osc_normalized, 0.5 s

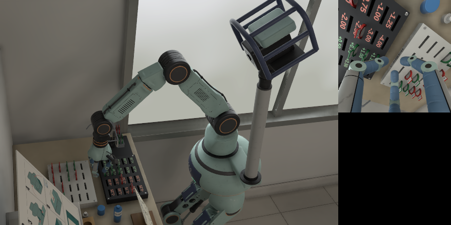R 500 19 99, 2 1 -100, 100 1 2, 27, tips 0 -22 146, 18 11 146, -18 11 147. Base. Camera 751 1260 1383, -31 -74 -60, -95 30 12

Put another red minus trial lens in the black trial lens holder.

[0.488, -0.260, -0.051, -0.004, 0.034, -0.012, 0.62, 0.000, 0.000, 0.000, 0.000, 0.000, 0.000, 0.000, 0.000, 0.000, 0.000, 0.000, 0.000]
